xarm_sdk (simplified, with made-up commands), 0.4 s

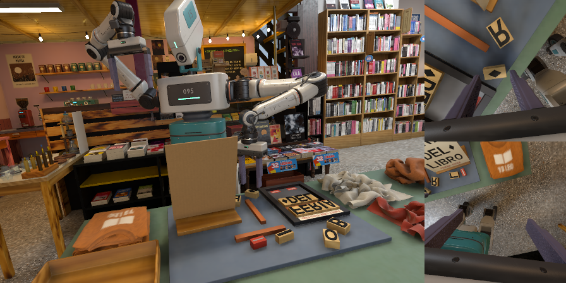R 338 -156 483, 0 0 -100, 0 -100 0, 128. L 286 265 73, 0 0 -100, -46 -89 0, 59. Base. Camera 1126 297 423, -96 -20 -20, -19 98 -8
right.set_servo_cartesian([338.0, -156.4, 483.0, -180.0, 0.0, 0.0])
right.set_gripper_position(850)
left.set_servo_cartesian([286.4, 265.3, 72.9, 180.0, 0.0, -27.4])
left.set_gripper_position(390)
base.move(0.0, 0.0, 0.0)

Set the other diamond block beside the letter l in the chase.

right.set_servo_cartesian([337.9, -156.6, 483.0, -180.0, 0.0, 0.0])
left.set_servo_cartesian([286.0, 266.2, 39.4, 179.9, 0.2, -27.7])
left.set_gripper_position(304)
base.move(-0.1, 0.0, 0.0)
